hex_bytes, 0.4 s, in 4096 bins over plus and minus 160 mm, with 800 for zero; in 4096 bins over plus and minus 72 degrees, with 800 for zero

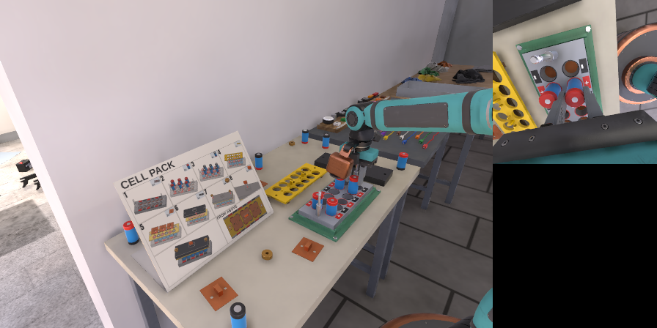R 342 519 843, 0 100 0, 73 0 -68, 31. Base. Camera 605, -2 46 89, 100 5 0

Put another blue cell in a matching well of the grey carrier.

7FC80385D800800800FFF800800800
